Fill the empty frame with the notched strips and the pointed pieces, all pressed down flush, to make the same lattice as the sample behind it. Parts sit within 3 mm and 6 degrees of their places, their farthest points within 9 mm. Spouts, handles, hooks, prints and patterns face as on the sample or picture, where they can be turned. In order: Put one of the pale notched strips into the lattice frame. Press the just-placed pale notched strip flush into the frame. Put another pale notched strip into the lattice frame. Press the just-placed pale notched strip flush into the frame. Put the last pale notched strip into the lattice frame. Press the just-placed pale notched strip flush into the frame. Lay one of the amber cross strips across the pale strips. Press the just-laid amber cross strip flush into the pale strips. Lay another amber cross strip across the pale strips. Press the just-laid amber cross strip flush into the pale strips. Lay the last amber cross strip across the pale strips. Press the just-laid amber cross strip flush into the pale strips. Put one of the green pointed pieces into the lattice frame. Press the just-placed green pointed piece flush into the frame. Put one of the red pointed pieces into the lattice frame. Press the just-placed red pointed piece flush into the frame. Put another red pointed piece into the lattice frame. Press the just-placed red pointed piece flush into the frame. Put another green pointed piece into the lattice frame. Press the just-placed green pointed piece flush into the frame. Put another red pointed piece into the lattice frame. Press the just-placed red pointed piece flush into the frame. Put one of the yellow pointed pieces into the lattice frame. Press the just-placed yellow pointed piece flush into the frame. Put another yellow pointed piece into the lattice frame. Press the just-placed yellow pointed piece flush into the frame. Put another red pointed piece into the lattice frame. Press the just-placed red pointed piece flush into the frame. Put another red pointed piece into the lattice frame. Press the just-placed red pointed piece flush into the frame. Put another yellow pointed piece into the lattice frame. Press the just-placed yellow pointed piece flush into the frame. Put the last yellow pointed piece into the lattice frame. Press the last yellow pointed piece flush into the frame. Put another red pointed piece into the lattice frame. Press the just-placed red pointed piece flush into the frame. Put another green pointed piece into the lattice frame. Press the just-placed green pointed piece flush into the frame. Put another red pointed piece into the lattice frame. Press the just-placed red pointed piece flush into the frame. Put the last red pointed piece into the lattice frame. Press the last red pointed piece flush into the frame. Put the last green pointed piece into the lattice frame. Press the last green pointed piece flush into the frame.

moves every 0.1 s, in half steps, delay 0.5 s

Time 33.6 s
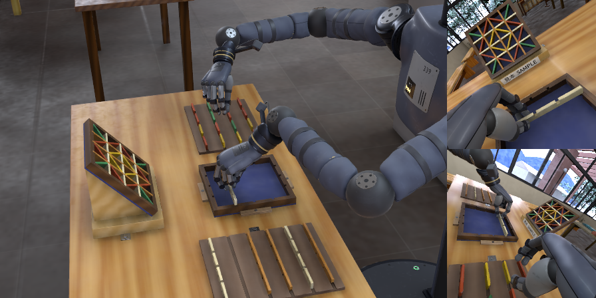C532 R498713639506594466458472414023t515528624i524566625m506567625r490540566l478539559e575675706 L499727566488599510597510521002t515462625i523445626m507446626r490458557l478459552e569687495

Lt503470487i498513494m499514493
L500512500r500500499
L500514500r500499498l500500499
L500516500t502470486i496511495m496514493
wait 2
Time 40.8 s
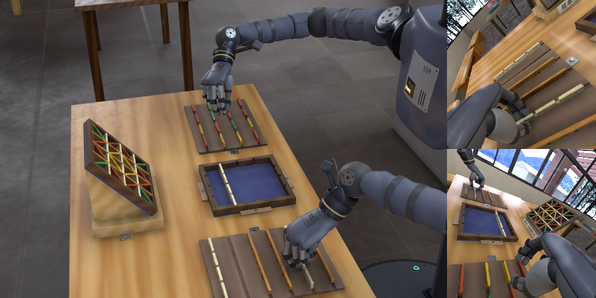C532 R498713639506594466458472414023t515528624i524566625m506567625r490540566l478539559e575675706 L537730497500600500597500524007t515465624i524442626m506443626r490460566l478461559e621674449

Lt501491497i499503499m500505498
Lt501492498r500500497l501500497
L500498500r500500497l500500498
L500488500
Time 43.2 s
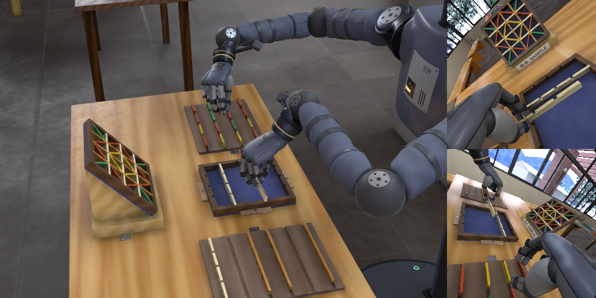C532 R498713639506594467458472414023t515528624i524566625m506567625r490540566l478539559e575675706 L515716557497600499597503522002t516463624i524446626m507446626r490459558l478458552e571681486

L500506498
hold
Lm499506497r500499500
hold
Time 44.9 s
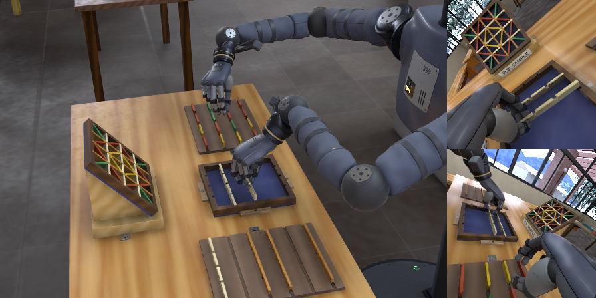C532 R498713639506594466458472414023t515528624i524566625m506567625r490540566l478539559e575675706 L511726569496600500598504517002t516463624i524446626m506447626r490458558l478458552e567685498

L502504498
L502504498
L500504500t499492498i500503499m500504498
L500504500
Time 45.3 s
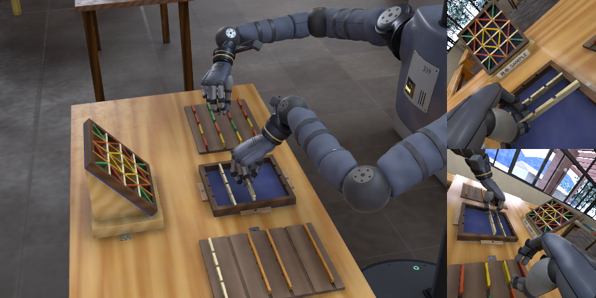C532 R498713639506594466458472414023t515528624i524566625m506567625r490540566l478539559e575675706 L510726569496600501599503514002t516463624i524446626m506447626r490458558l478458552e568685497

L500504500
hold
hold
hold
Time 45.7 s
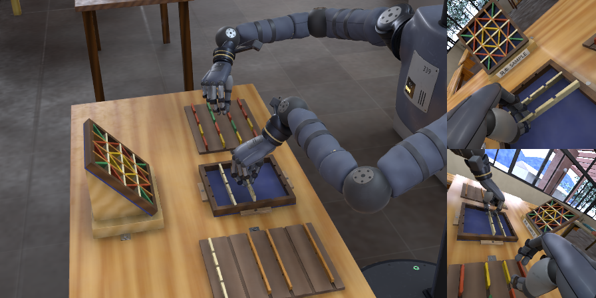C532 R498713639506594466458472414023t515528624i524566625m506567625r490540566l478539559e575675706 L511726569496600501599503514002t516463624i524446626m506447626r490458558l478458552e568686497

L500504500t500485495i498506498m499508496
L500506500t502476490i497511496m499512493
L500508500t502472488i497513495m498514492
L500510500t503472487i497513494r500499499l500500499
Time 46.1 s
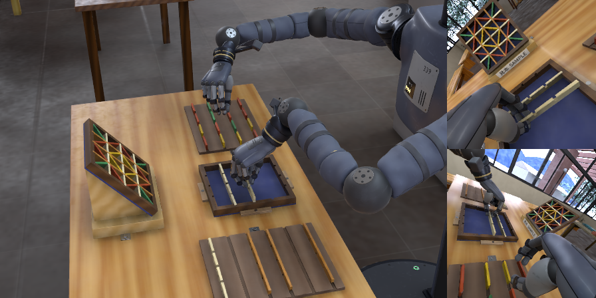C532 R498713639506594466458472414023t515528624i524566625m506567625r490540566l478539559e575675706 L510727569496600501599504514002t515463625i524446626m507447626r490458558l478458552e568686497

L500512500m496515492
L500512500e500498498
L500510500500500500500i497512495r500500499
L500508500
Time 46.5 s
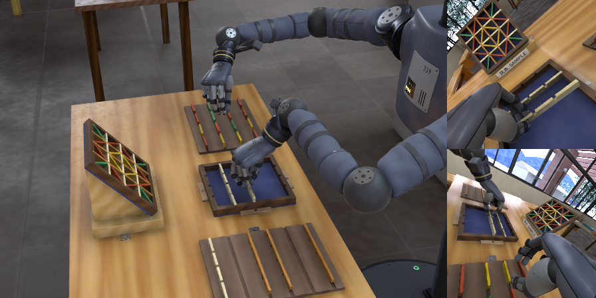C532 R498713639506594466458472414023t515528624i524566625m506567625r490540566l478539559e575675706 L510727569496600501599504514000t515462624i524446626m508447625r490458558l478458552e568686497

hold
hold
L500504500500500500500t501486495i499507497m500507496
L500500500t501500500i501500500m500501500
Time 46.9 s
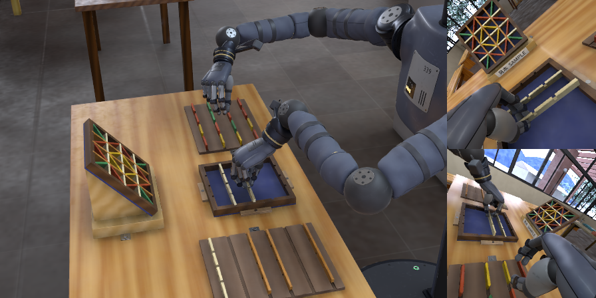C532 R498713639506594466458472414023t515528624i524566625m506567625r490540566l478539559e575675706 L510728569496600501599504514000t515462624i523447625m506447625r490457557l478458551e568686497

L500498500t500502500i500498500m500499500
Lt500502500i500497500m500497500
L500494500t500503500i500496500m500496500
L500488500t500504500i500495500m500494500r500501502l500501501
L500478500t500503500r500503503l500500503
L499474506500498500500t500501500i500498500r500502506l500501503
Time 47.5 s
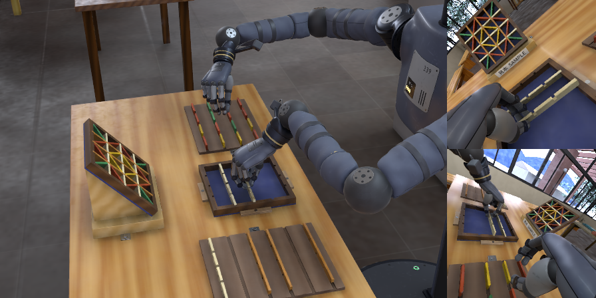C532 R498713639506594466458472414023t515528624i524566625m506567625r490540566l478539559e575675706 L510728569496600501599504514002t515463624i523446625m506447626r490457556l478458551e568686497

L493480540500488496500r500501504l501501506
L486490569499480492500t500499500r500500503
L491496553499486494500m501500499r500500502
Lr500500502
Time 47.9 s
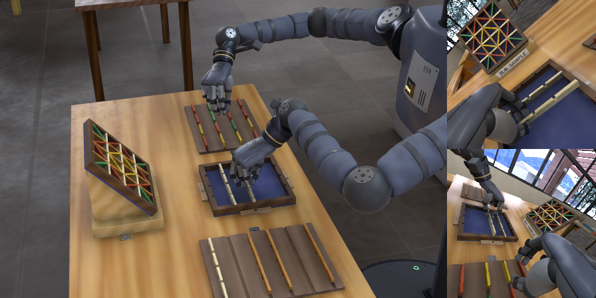C532 R498713639506594466458472414023t515528624i524566625m506567625r490540566l478539559e575675706 L510727569496600501599504514010t515466624i523442625m506442626r490458557l478459551e568685497

L500500498r500500502l500500501
Lr500500502
Lt500496500i500504500m500504500r500500502l500501501
L500500500500498500500t500495500i500505500
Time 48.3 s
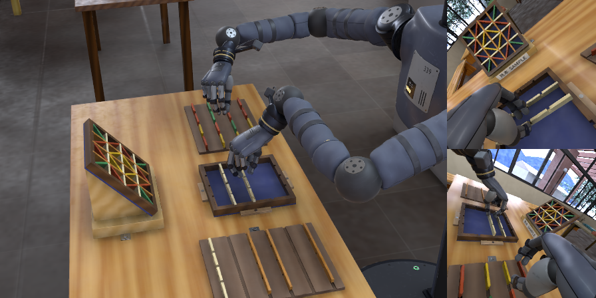C532 R498713639506594467458472414023t515528624i524566625m506567625r490540566l478539559e575675706 L509723578499600500597500523013t515467624i523440625m506439626r490460562l478460558e563684509

L500502498t500495500i500506500m500504500
L500504496t500495500i500506500m500505500
L500506498t500496500i500506500
L500514500t500495500m500505500l501500500e500500500
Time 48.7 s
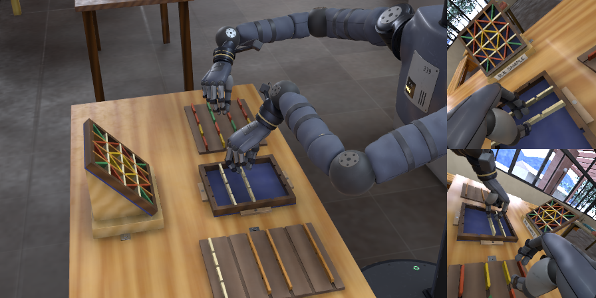C532 R498712638506594467458472414023t515528624i524566625m506567625r490540566l478539559e575675706 L509723579500600500597500524012t515467624i523440625m507440625r490460564l478460559e563684510

L500522502t500496499i499504499m500502500
L500524500t501490496i499506497m499504498r500500498l501500498
L502532498t501492497i499505498
L500534498r500500497
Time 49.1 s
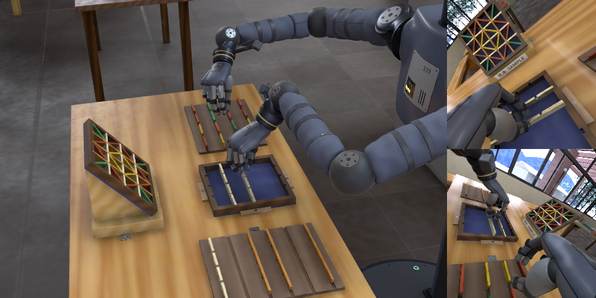C532 R498713639506594466458472414023t515528624i524566625m506567625r490540566l478539559e575675706 L509723579500600500597500525002t515461624i524446626m507444625r490460566l478461559e563684509

L500530498i499504499r500499498l500499499
L502526498
hold
hold
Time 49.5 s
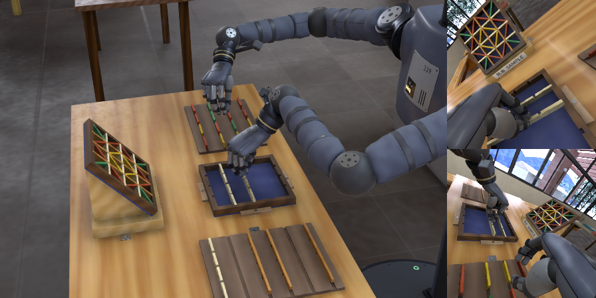C532 R498712639506594466458472414023t515528624i524566625m506567625r490540566l478539559e575675706 L508726579499600501597501525000t515459624i524450626m506448625r490460565l479461559e563685509

L502510498500500498500m500502500
L500498498500500500500t501498499i500499500m500498501r500500501
L500484498t501508500i500491500m501491501r500500502l500500501
L499470492t500514501i500489500m500486501r500501503l500500502
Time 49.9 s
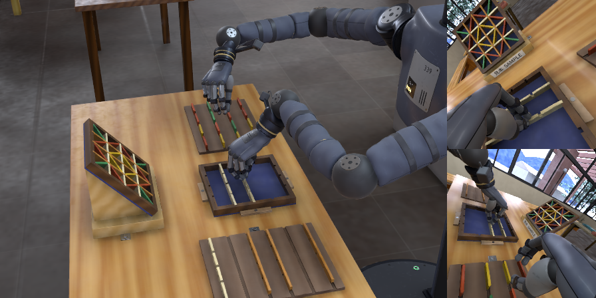C532 R498712639506594466458472414023t515528624i524566625m506567625r490540566l478539559e575675706 L508728579498600501597501525000t514458624i524450626m506448624r490459563l479460557e564686510

L495462465t500514501i500486500r500500502e501478468
L490466433i500490500m500493500r500500502e509476443
L484480408r500500501l500501501e520486427
L483494398e529492422
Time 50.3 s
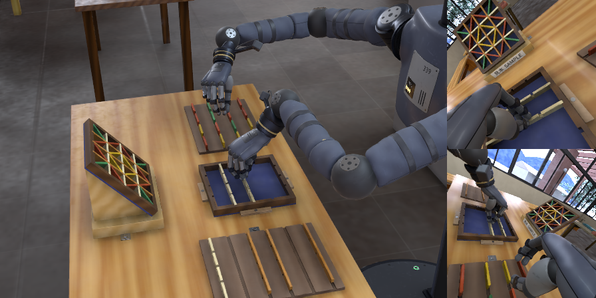C532 R497713639507594466458472414023t515528624i524566625m506567625r490540566l478539559e575675706 L508727579498600501597501525000t515459624i524448626m506446625r490459563l479460557e564686509

L483500396e533492425
L481498396e536490429
L481498396500500498500
L483500396
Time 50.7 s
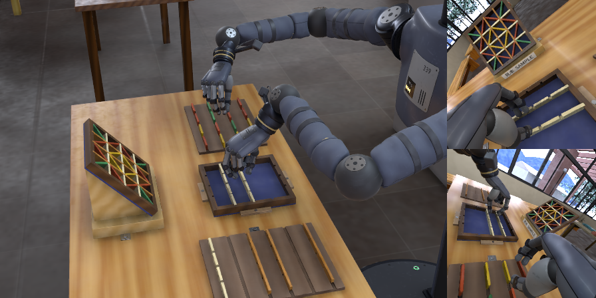C532 R498713639506594466458472414023t515528624i524566625m506567625r490540566l478539559e575675706 L506720565498600501597502525023t515472625i524435625m506434625r490459566l479460559e566682498

L483500396
L483500396
L481500396e538482451
L481500396498502500500e536482457
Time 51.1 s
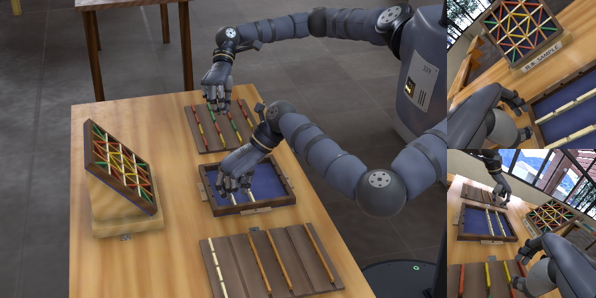C532 R498713639506594466458472414023t515528624i524566625m506567625r490540566l478539559e575675706 L502720542499600501597501525024t515473625i524434625m506434625r490460566l478461560e574680482

L483498396e533488465
L483500398e531490471
L482504402
L486508412500500500500
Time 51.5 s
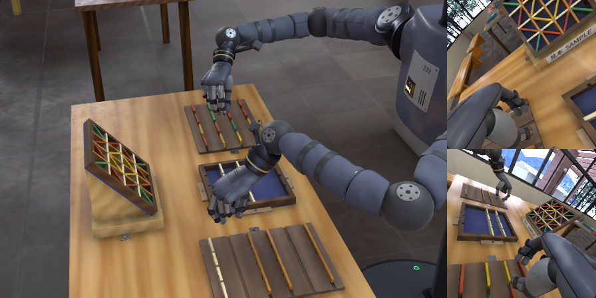C532 R498713639506594466458472414023t515528624i524566625m506567625r490540566l478539559e575675706 L498720519499600501597500525024t515473625i524434625m506434625r490460566l478461560e583678471

L491520443
L496526474
L499518494
L500506500
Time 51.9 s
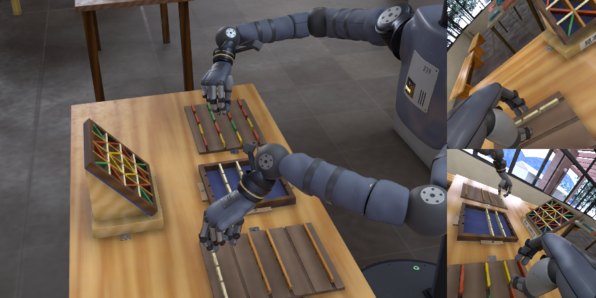C532 R498713639506594466458472414023t515528624i524566625m506567625r490540566l478539559e575675706 L494720499500600500597500524024t515473625i524434625m506434625r490460566l478461560e588676465

hold
hold
L500514502t500494500i500505500m500504500
L498528502t500493500m500505500
